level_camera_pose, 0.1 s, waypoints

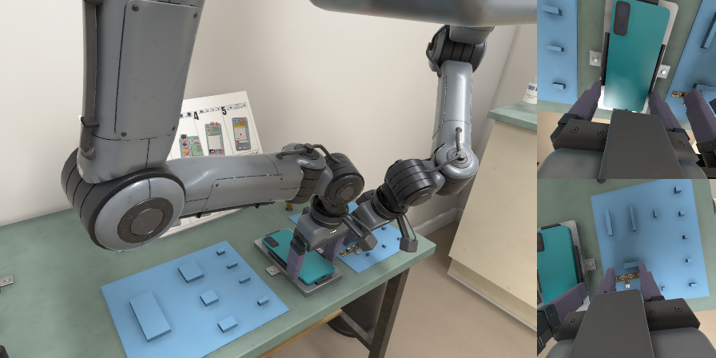R 209 485 659, -28 87 41, 82 -1 57, 42. L 106 489 569, -10 98 14, 82 0 57, 87. Base. Camera 521, 2 47 88, 100 -4 0
R552621415472587541582499557042 L527622392490598514582500557087 B500500500

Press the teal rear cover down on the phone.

L527622392491598515583499556070
